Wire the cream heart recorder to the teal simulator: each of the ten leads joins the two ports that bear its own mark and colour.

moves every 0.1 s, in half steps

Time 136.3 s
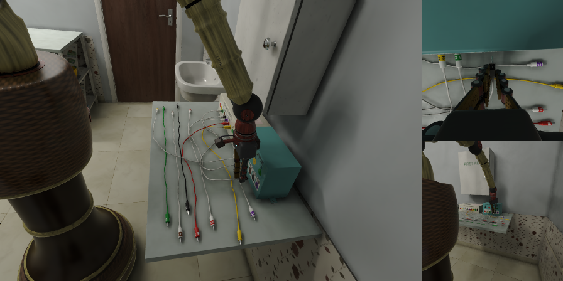C537 R541634382513599502520500402011e466482385

hold
hold
hold
R501498502
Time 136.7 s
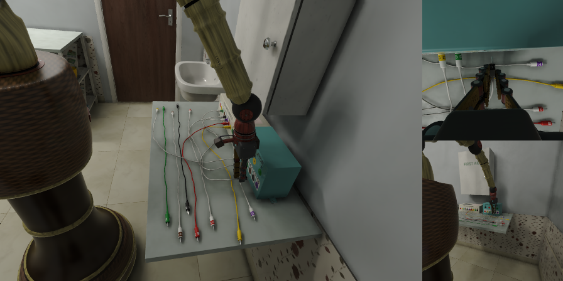C537 R541633382514599502520500402011e466482385

R504496502500498500500
R507496502
R508494504
R508496504
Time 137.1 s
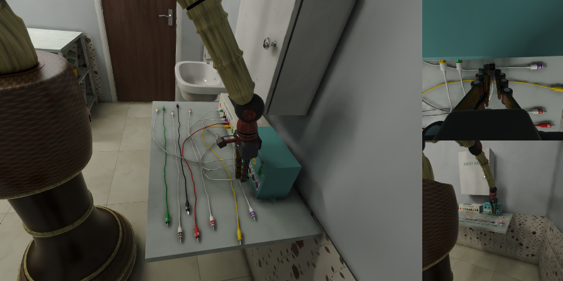C537 R543633383513599503520500402011e466483385

R508494504
R507494502
R507494502
R510494502
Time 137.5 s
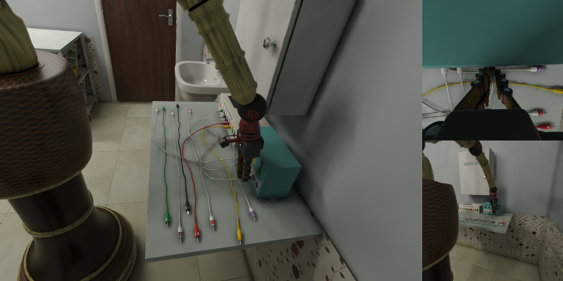C537 R544633383513599502520500402011e467484386

R510492502500500497500
R513492503
R514492501
R514490501499500496500
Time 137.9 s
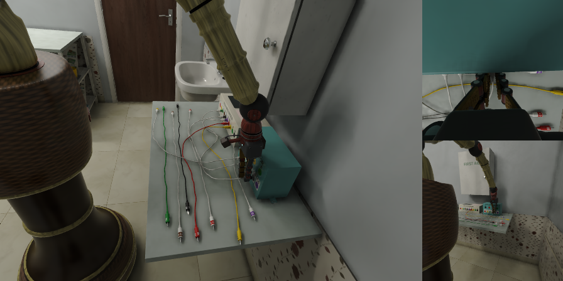C537 R546633383513599503520500402011e467485386

R516488500501500494500
R518486500499500493500
R521484501
R523482502501500492500
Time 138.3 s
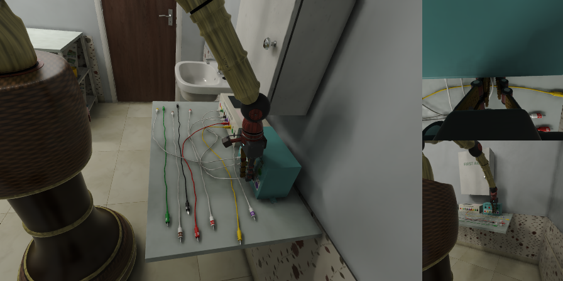C537 R547633383513599502521499402011e468486386

hold
hold
hold
R503490500500500497500
R496496501500500500500
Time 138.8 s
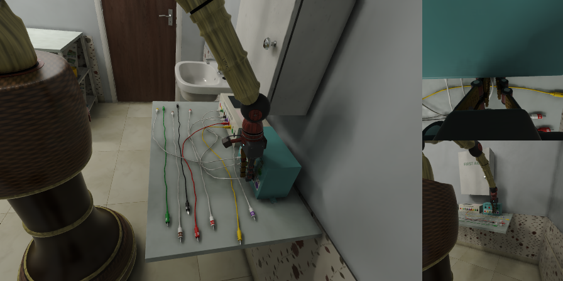C537 R547633383514599503521500402011e467486386

R493498501
hold
hold
R493498501500500500510
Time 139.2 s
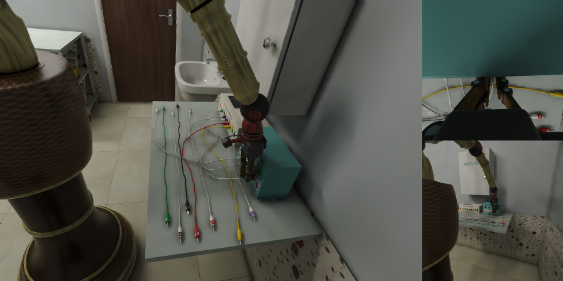C537 R547633383514599503520500402011e467485386

R493498501500500500508
hold
R493496501500500503500
hold
